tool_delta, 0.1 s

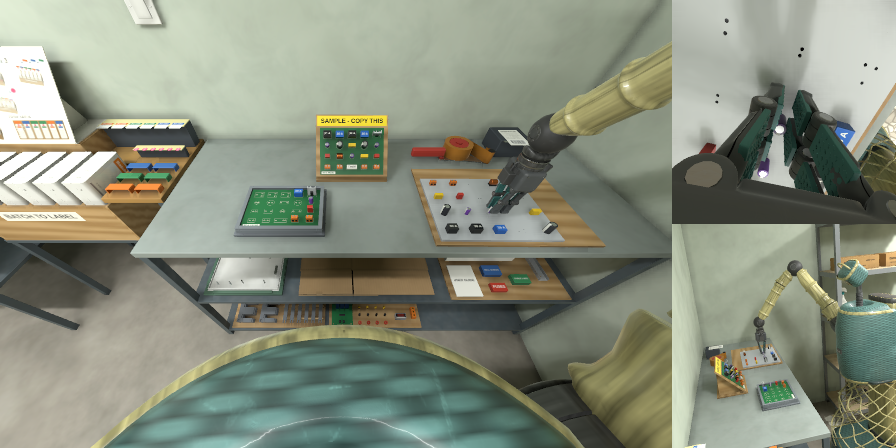R 493 501 502, 1 100 0, 0 0 -100, 12. Base. Camera 554, 0 76 65, 100 0 0

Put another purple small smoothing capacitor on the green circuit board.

R497500481500500500488 B500500500
